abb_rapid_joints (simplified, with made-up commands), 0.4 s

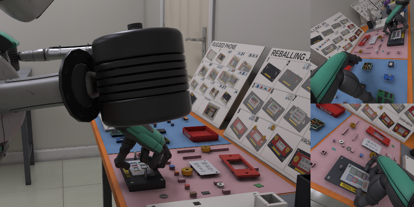R joints 123 35 -103 132 62 -73 108, 435 15 19, -13 21 -97, 99 0 -14, 32, tips 15 15 109, 16 78 109, 7 45 63, -9 42 56, -22 42 51. L joints 114 97 -91 111 132 -61 -44, 478 321 89, 0 -30 -96, -63 75 -23, 96, tips 15 12 123, 21 -106 124, 4 -106 125, -13 -107 122, -28 -104 102. Torso joints 97. Base. Camera 276 -734 335, 24 95 -21, 97 -25 0
T_ROB_R: MoveAbsJ [122.5,34.9,-103.1,131.7,62.4,-73.4,107.9], v10, fine, tool0;
T_ROB_R: g_MoveTo 31.9;
T_ROB_R: Set_thumb [15.1,14.5,109.4];
T_ROB_R: Set_index [15.7,78.2,108.9];
T_ROB_R: Set_middle [6.6,44.7,62.6];
T_ROB_R: Set_ring [-9.3,42.4,56.0];
T_ROB_R: Set_little [-21.8,41.7,50.7];
T_ROB_L: MoveAbsJ [114.5,97.0,-91.3,110.8,132.0,-60.6,-43.8], v10, fine, tool0;
T_ROB_L: g_MoveTo 96.0;
T_ROB_L: Set_thumb [15.1,12.0,123.1];
T_ROB_L: Set_index [21.1,-105.7,124.2];
T_ROB_L: Set_middle [4.0,-106.2,125.3];
T_ROB_L: Set_ring [-12.5,-106.9,121.6];
T_ROB_L: Set_little [-28.1,-104.4,102.2];
Set_torso [97.4];
Set_base [0.0,0.0,0.0];

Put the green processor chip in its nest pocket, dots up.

T_ROB_R: MoveAbsJ [126.1,37.9,-102.4,124.7,67.1,-71.8,94.9], v200, fine, tool0;
T_ROB_R: Set_thumb [15.0,14.6,108.3];
T_ROB_R: Set_index [15.5,79.0,108.5];
T_ROB_R: Set_middle [6.6,43.7,68.6];
T_ROB_R: Set_ring [-9.8,40.2,60.7];
T_ROB_R: Set_little [-21.3,40.0,55.4];
T_ROB_L: MoveAbsJ [114.8,97.0,-90.9,110.8,132.0,-60.9,-43.5], v10, fine, tool0;
Set_torso [95.4];
Set_base [0.1,0.0,0.0];
